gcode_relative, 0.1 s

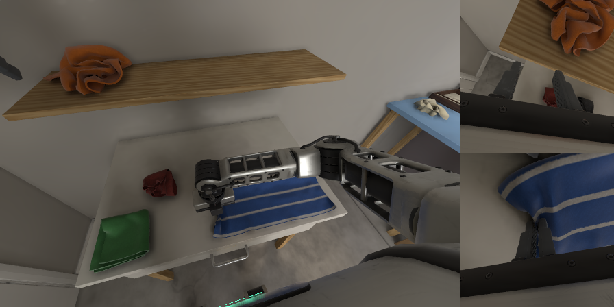R 335 -31 818, 1 -5 -100, -1 -100 5, 6. L 495 311 1222, 64 10 -76, 16 -99 0, 50. Base. Head -14 49. Camera 116 -19 1344, 64 -16 -75, -25 -97 0

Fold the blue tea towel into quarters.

T1 G91 G1 X-0.4 Y-5.8 Z8.2 A-0.5 B0.1 C0.0 S4.7
